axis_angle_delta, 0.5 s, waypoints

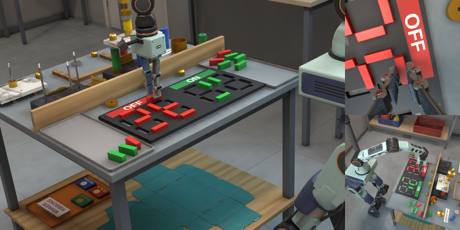R 551 277 59, 0 -1 -100, 100 -2 0, 15. Base. Camera -705 1305 750, 68 -59 -43, -68 -72 -8

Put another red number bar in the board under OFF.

position: 0.0 -0.1 -1.1; rotation: 0.65 -0.76 0.03 0.1; gripper: 0.9
base: 0.0 0.0 0.0
